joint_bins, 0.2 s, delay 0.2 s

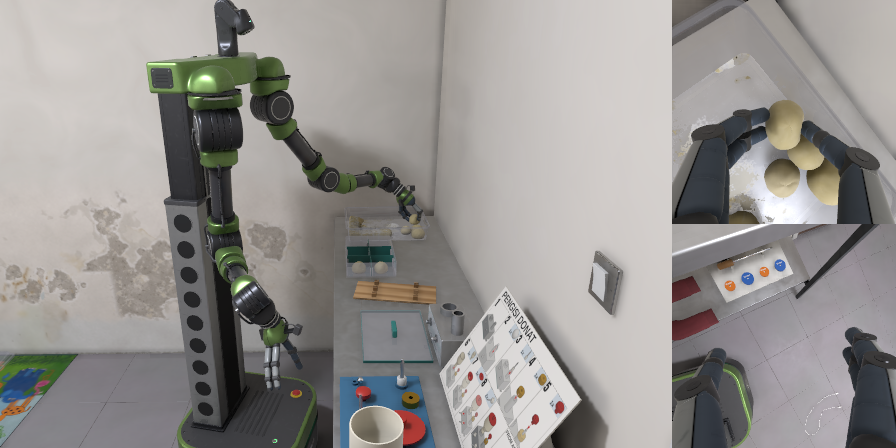R joints 55 -17 109 32 -99 38, 321 -438 803, 32 -28 -91, -16 -96 24, 126, tips 0 -75 146, 12 74 147, -12 74 147. L joints 52 31 55 50 -63 73, 561 699 858, 33 31 -89, 84 -52 13, 34, tips 0 26 145, 12 -24 147, -12 -25 146. Torso joints 672. Base. Camera 717 -1535 1672, -21 91 -36, 98 22 -1

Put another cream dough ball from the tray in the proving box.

128 128 128 128 128 128 255 128 128 128 128 128 128 128 128 128 128 128 131 127 126 130 39 128 130 129 128 127 128 128 127 128 128 128 128 128
